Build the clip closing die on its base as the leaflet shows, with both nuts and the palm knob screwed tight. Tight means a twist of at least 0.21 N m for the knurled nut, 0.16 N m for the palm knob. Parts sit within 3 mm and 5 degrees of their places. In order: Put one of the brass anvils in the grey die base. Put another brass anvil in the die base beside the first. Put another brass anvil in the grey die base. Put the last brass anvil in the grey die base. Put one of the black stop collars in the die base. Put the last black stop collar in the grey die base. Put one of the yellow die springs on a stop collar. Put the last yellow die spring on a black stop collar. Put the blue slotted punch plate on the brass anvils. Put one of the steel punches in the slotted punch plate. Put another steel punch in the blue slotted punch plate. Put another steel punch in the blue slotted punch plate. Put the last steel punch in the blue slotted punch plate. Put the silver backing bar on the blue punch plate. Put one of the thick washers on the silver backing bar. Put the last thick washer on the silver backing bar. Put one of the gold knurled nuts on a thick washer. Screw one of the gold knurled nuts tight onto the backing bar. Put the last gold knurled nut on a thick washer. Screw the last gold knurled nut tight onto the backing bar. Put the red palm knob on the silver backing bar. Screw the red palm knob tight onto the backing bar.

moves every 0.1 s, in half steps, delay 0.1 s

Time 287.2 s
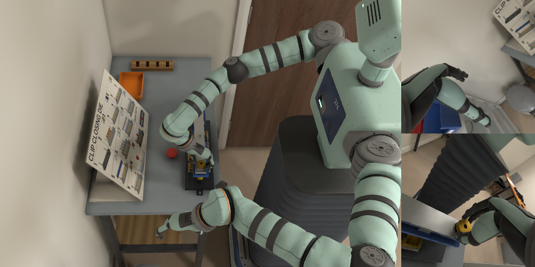C552 R514764422500600500596500471026t513519604i520557605m505558605e539702476 L500718339500600500600500504080t513510603i518411604m503410605e583655299

R503496504500502500500t500503499i500498499m500499499
R501498504500506500500t501511497i499496498m500496498
R501498504500518500500t502518495i499493498m500494497
R501496504500554500500m500492497
R503498504500590500500t502516496i499491498
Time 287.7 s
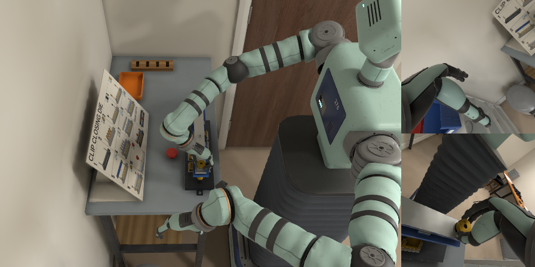C552 R514764422500600501591500459023t512521604i520556605m506557605e540703482 L499718339500600500600500504080t513510603i518411604m503410605e582655299

R503496504498604502500m499492497e513512606
R503496504498608502500t503516496
R503498504498608500500
R501498504498608500500
R503498504498606500500
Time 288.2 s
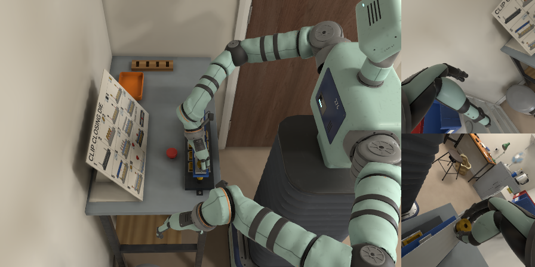C552 R514764422500600502517502401022t512523604i521556605m505557605e544703507 L500718339500600500600500504080t513510603i518411604m503410605e583655299

R505498503498602500500
R505498503498602500500i497490497
R505498503498606502500
R503498504498610502500
R503498504500610502500
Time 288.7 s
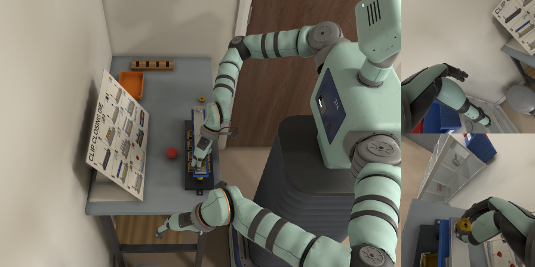C552 R514764422501600501427502432021t512523604i520557606m505557605e549712508 L499718339500600500600500504080t513510603i518411604m503410605e583655299

R502498502500610502500
R500498502501610504500
R501498504503608504500
R503498504502602502500
R503498504502568502500
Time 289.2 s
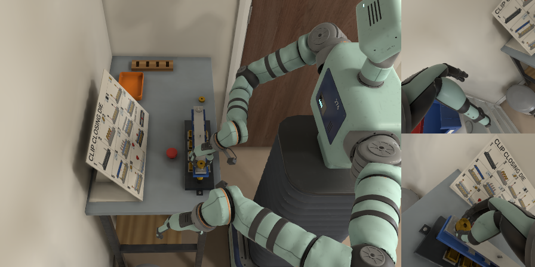C552 R514764422501600499404501527021t514522604i520557605m505555604e560732484 L500718339500600500600500504080t513510603i518411604m503410605e582655299

hold
Rt501513497i499491498m501495499
Rt500511497i499492498m501496499
R503496504t500510497i499493498m500497499
Rt500504499i499497499m499499499
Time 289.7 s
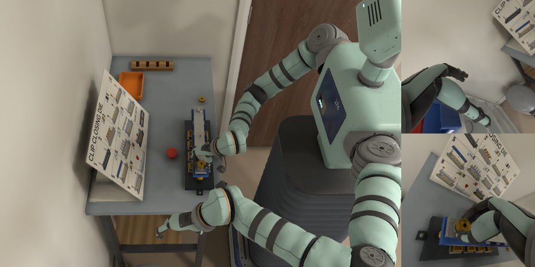C552 R514764422500600500411500546022t514521604i520557605m506556605e563734480 L500718339500600500600500504080t513510603i518411604m503410605e582655299

Rt499500500i500501500m499500500
R502498502500496500500t500499500i500501500m500501500
R503498504500488500500t500499500i500502500m500502500
R502496502500454500500t500498500i500502500m500503500
R500496502500416500500t500496500i500505500m500505500
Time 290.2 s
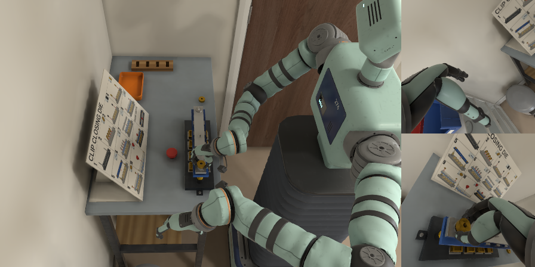C552 R514764422500600500407500538026t514520604i520559605m505558605e559731485 L500718339500600500600500504080t513510603i518411604m503410605e582655299

R501496504500396498500m500505500e443424605
R503496504500392498500t499497500m501503500
R502496502498390498500
R502496502497390496500
R502496502497390496500
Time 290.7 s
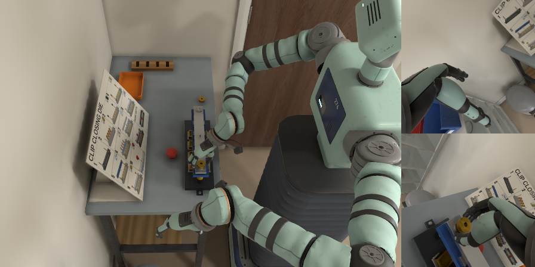C552 R515765422500600502417501444035t513516604i520564605m505563605e549712508 L499718339500600500600500504080t513510603i518411604m503410605e583655299

R502496502498390498500
R498494502498396498500
R496494503498402498500
R498494500498400498500
R502492498497394496500
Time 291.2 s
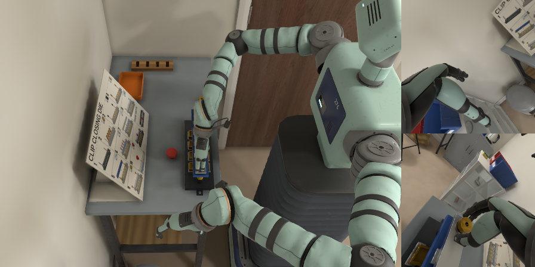C552 R514765422499600502500502400035t513516604i520564605m506563605e542700506 L499718339500600500600500504080t513510603i518411604m503410605e582655299

R502492500497392496500
R504494499498392498500
R504496497498422498500
R502496498500466498500
R502496502
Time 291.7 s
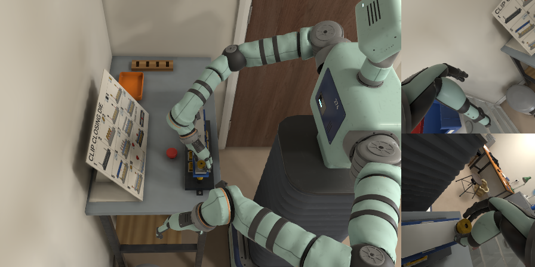C552 R514764422500600500575500434035t513516604i520564605m506563605e539702489 L499718339500600500600500504080t513510603i518411604m503410605e583655299

hold
hold
hold
Rt500504500i500496500m500497500
R504496499t500506500i500494500m500496500
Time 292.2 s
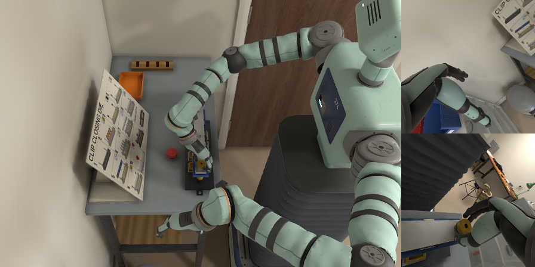C552 R514764422500600500576500435035t513516604i520564605m506563605e539702488 L500718339500600500600500504080t513510603i518411604m503410605e583655299

Rm500496500
R502498502500502500500t500502500i500494500m500496500
Rt500499500i500494500m500496500
R504496501500502500500i500494500m500496500
R502496502500508500500t500503499i500498499m500499500
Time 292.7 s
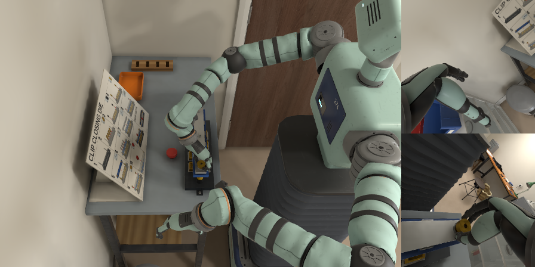C552 R514764421501600500575500434025t513518605i520556606m506557605e539702489 L500718339500600500600500504080t513510603i518411604m503410605e583655299

R501498504500518500500t501512498i499496499m500498499
R501498504500550502500t501518496i499493498m500495498
R503498504500582502500t502519495i498491497m499493497
R503498504498596500500t502518495i498490497m499491497e511488577
R500498502498598500500
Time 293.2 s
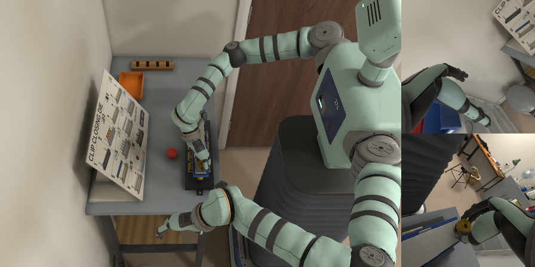C552 R514764422500600502537501407021t512522604i520555606m505557605e541701503 L500718339500600500600500504080t513510603i518411604m503410605e583655299

R500498502500596502500i498490497
R503498504500594500500e506486531
R503498504498594500500
R503498504498596502500
R501498504498600502500
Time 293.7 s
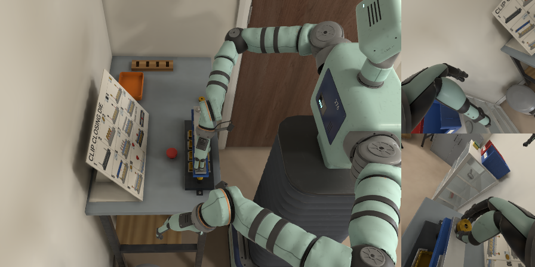C552 R515764421501600501450502413021t512522604i520555606m505557605e544702510 L499718339500600500600500504080t513510603i518411604m503410605e582655299

R501498504500602502500
R501498504502600502500
R501498504503600504500
R503498504503600504500
R503498504502594502500e526558415
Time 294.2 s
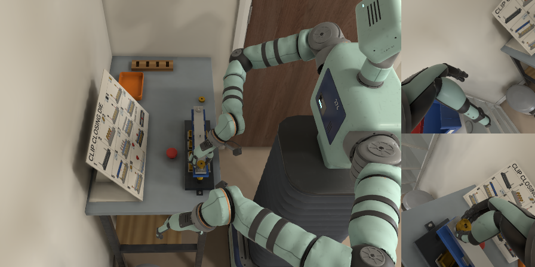C552 R514764421501600500401501490021t513522604i520555606m505557605e550720496 L500718339500600500600500504080t513510603i518411604m503410605e582655299

R503498504502562502500
hold
hold
hold
Rt502513496i499491497m500492497
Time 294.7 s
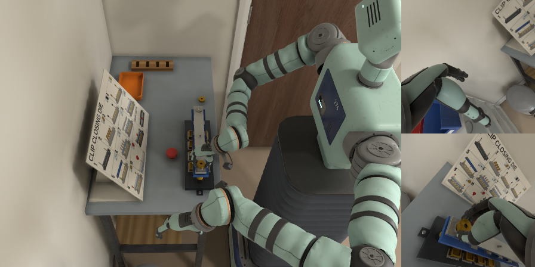C552 R514764421500600500403500526021t513522604i520555606m505557605e553724489 L499718339500600500600500504080t513510603i518411604m503410605e582655299

Rt500505499i500496499m500497499
R503496504502496500500t500499500i500501500m500501500
R503496504502486500500t500499500
R503498504500450500500t500499500i499502500m500502500
R502498502500414500500t500498500i499502500m500502500
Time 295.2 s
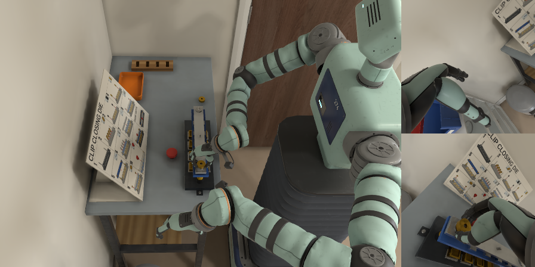C552 R514764421500600500400500509026t513520604i520558606m505558605e551721494 L500718339500600500600500504080t513510603i518411604m503410605e583655299

R503496504500396498500t499495500i500506500m500505500e473430579
R501496504500392498500i500506500m500505500
R500496502498392498500t500497500i500504499
R502498502498392498500t500499500m500501500
R502496502498400498500i500499500
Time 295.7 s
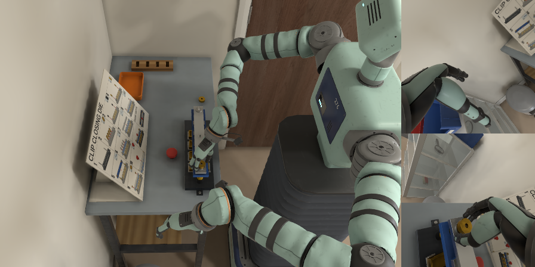C552 R515765421500600502439501421036t513515604i520564605m505564605e545703510 L500718339500600500600500504080t513510603i518411604m503410605e582655299

R498494502498410498500e465418488
R496494503500414498500
R494494503500414500500e493506473
R500494500498410498500
R504496499497402496500
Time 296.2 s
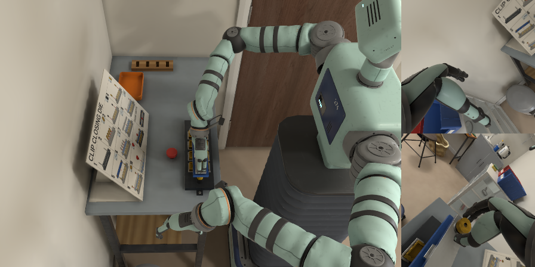C552 R514764422500600502519502402036t513515604i520563606m505564605e540697504 L499718339500600500600500504080t513510603i518411604m503410605e583655299

R504496499498406498500
R504496499498442498500
hold
hold
hold
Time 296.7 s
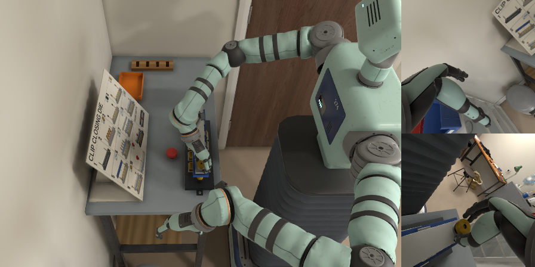C552 R514764421501600500559499420036t513515604i520563606m505564605e539700495 L499718339500600500600500504080t513510603i518411604m503410605e583655299

Rt500503500i500496500m500496500
R501496504t500505500i500494500m500495500
Ri500494500m501495500
Rt500504500i500494500m501495500
Rt500499500i500494500m500495500
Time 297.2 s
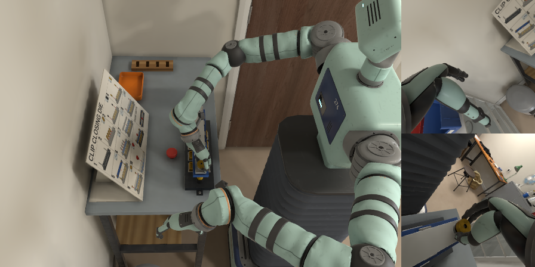C552 R514764422501600500559500419026t513519605i520557606m506558606e539700495 L499718339500600500600500504080t513510603i518411604m503410605e583655299

R503496504500502502500i500499500m500494500
R503498504500508502500t500504499i499497499m500498499
R501498504500520500500t501512498i499494498m500496498
R501498504500550500500t501518496i499491497m499493496
R501498504500580500500t502518495i499490497m499491496e505478556
